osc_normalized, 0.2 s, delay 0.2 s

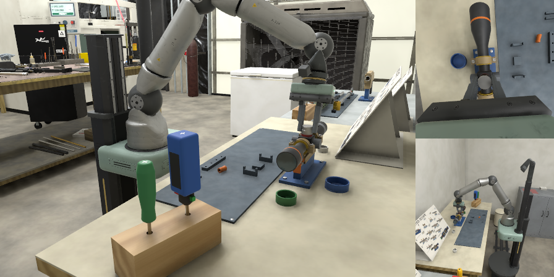R 576 48 129, 0 -26 -97, -100 1 0, 29. Base. Camera 785 -859 378, -48 82 -30, 87 50 -2

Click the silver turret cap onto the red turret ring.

[0.000, 0.000, 0.000, -0.009, -0.001, 0.000, 0.21, 0.000, 0.000, 0.000]
